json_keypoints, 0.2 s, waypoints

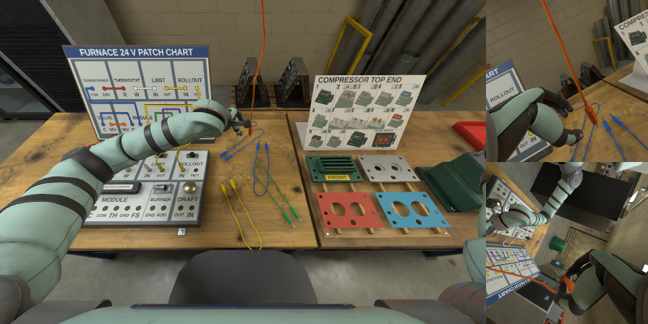R 507 -63 589, 73 50 -47, -57 82 0, 3, tips 15 27 91, 15 48 91, 5 38 52. L 542 10 184, 17 -35 -92, -99 -5 -16, 32, tips 13 -18 104, 20 -63 105, 5 -62 105. Base. Head 0 49. Camera 120 0 571, 58 0 -81, 0 -100 0
{"right": {"points": [419.6, -123.4, 645.2, 513.2, -72.7, 588.6, 500.0, -53.6, 588.7], "thumb": [14.9, 27.1, 90.6], "index": [15.5, 47.5, 91.1], "middle": [5.2, 38.3, 52.3]}, "left": {"points": [521.3, 52.0, 294.8, 516.3, 8.1, 180.3, 567.4, 10.9, 188.7], "thumb": [12.8, -18.0, 104.4], "index": [20.0, -62.6, 105.3], "middle": [5.0, -62.3, 104.9]}, "base": [0.0, 0.0, 0.000], "head": [0.000, 0.851]}

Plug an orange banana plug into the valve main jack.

{"right": {"points": [419.6, -124.3, 645.2, 512.3, -72.2, 588.6, 501.0, -55.8, 588.7], "thumb": [14.9, 34.0, 87.6], "index": [15.9, 42.0, 88.6], "middle": [5.3, 38.3, 52.3]}, "left": {"points": [519.8, 31.6, 296.0, 519.9, -12.0, 182.3, 561.2, -9.8, 189.2], "thumb": [13.2, -22.9, 103.4], "index": [20.0, -60.0, 104.8], "middle": [5.0, -60.2, 104.4]}, "head": [0.001, 0.849]}
